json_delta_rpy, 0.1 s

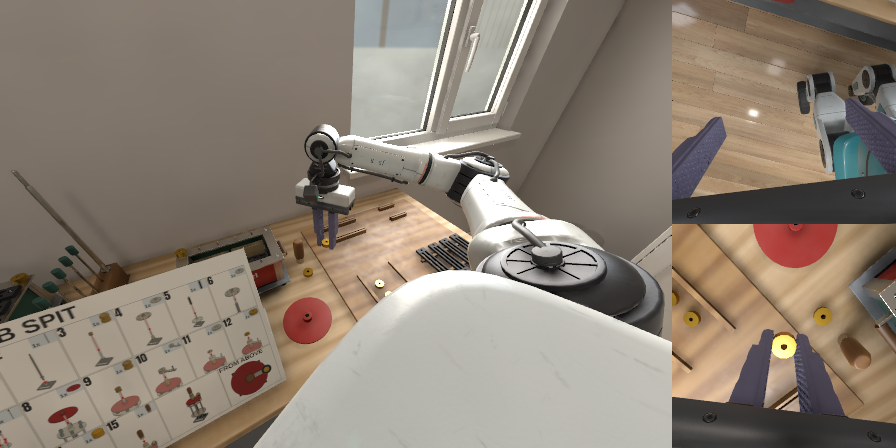R 415 -402 159, 0 0 -100, 96 26 0, 23. L 248 279 365, 0 0 -100, 0 -100 0, 128. Base. Head -52 38. Camera 123 -68 561, 49 -62 -61, -79 -61 0

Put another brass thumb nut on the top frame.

{"right": {"position": {"x": 17.4, "y": 12.3, "z": 3.0}, "rotation": {"roll": -0.1, "pitch": 0.0, "yaw": 8.0}, "grip": 0.00}}
